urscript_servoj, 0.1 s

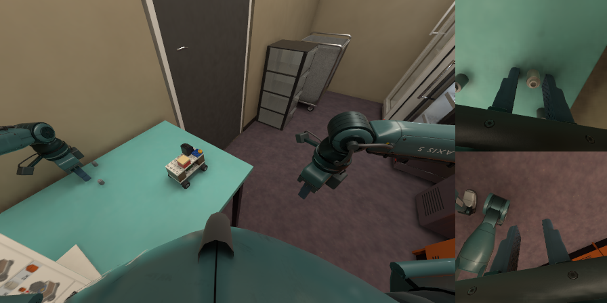R joints 95 67 -101 135 -93 84 33, 320 -242 113, 0 -1 -100, 56 -83 1, 30. L joints 89 63 -116 61 103 -67 -40, 483 534 12, 0 0 -100, 59 81 0, 31. Torso joints 289. Base. Head -3 46. Camera 110 -5 498, 70 -4 -72, -5 -100 0
servoj([1.6662, 1.1778, -1.7703, 2.3530, -1.6248, 1.4748, 0.5831]) # right
rq_move(186) # right
servoj([1.5589, 1.0946, -2.0200, 1.0719, 1.7987, -1.1686, -0.7028]) # left
rq_move(183) # left
set_torso([0.289])
set_base([0.000, 0.000, 0.0000])
set_head([-0.0531, 0.7978])

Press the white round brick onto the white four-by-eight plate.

servoj([1.6613, 1.1774, -1.7738, 2.3522, -1.6315, 1.4703, 0.5834]) # right
servoj([1.5985, 1.0987, -2.0483, 1.0841, 1.8066, -1.1790, -0.6987]) # left
set_torso([0.291])
set_base([0.000, 0.000, 0.0002])
